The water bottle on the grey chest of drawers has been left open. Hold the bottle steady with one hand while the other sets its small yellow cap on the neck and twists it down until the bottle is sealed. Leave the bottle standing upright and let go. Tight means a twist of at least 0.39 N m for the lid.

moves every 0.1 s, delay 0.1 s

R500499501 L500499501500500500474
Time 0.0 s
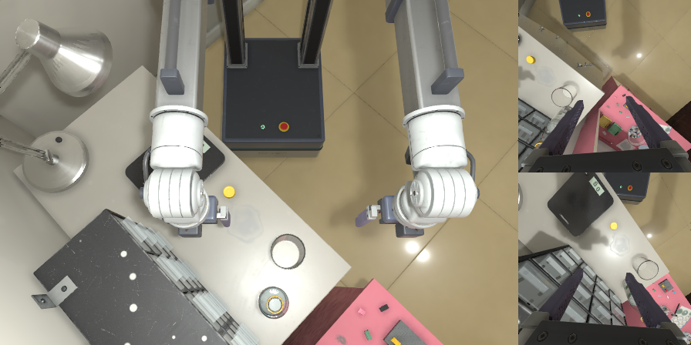C574 R472681278500600500600500500080e472618303 L557681278500600500600500500080e557618304

R505498500498504497500 L492498503499497503500
R512498497496510491500 L478498506498491508500
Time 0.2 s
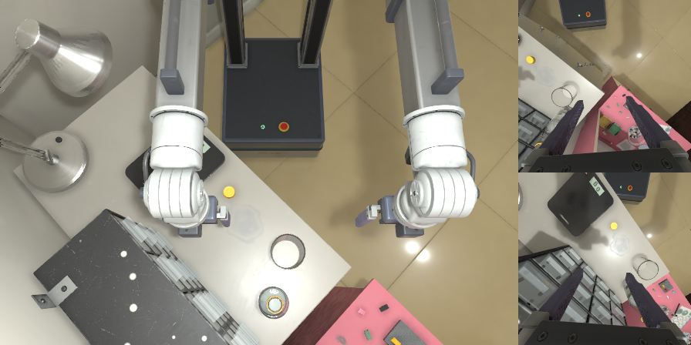C574 R472681278500600500600500500080e472618303 L557681278500600500600500501080e557618304

R521495494494518484500 L461496510498484514500
R529490491493526477500 L447493514499478519500
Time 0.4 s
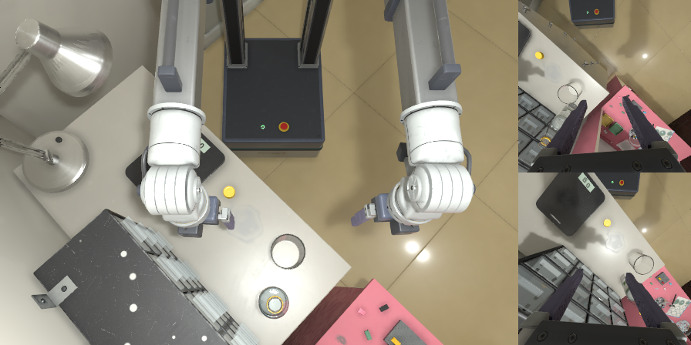C574 R475681277508600496599492491080e471618304 L551681279493600498599507509062e556618305

R533484489494531472500 L439488516500474523500
R532477487496533470500 L436483518502473526500
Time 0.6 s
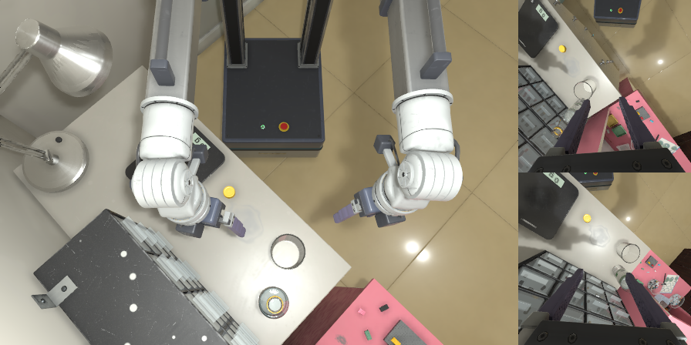C574 R482679275523597488593474473080e468618307 L540680282480598495595521525054e554618309

R530470486498534467500 L436478519505472528500
R527464486501534465500 L438473520508472529500
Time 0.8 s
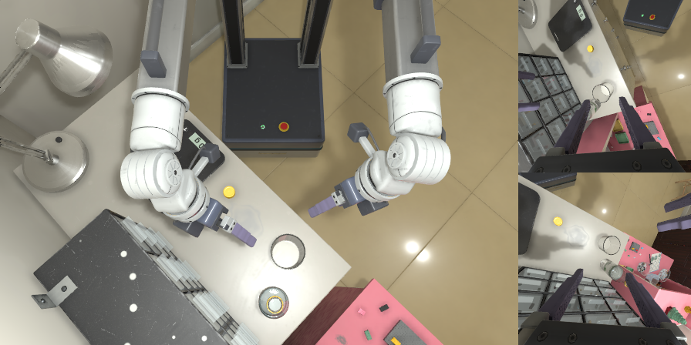C574 R488675272540589479576455453080e465618310 L527677286463593491583537543054e551618315

R521458486504534463500 L440468520511473530500
R516453487506533461500 L443463521514474531500
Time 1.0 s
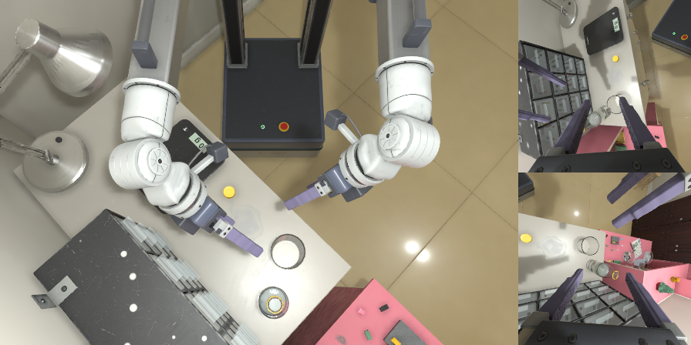C574 R493667269554578469549440437080e462618313 L514671289447584488563549560054e549618321

R510449488508531459500 L447459521517475531500
R504445488509530458500 L451456521519476532500
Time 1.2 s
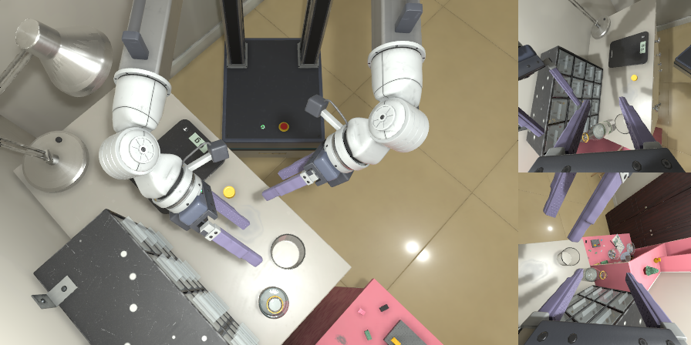C574 R496661267563567461524435428080e458618316 L505666292436576485546553572054e547618327

R498443489511528457500 L456453521522478532500
R491442491513526455500 L462451522524480532500
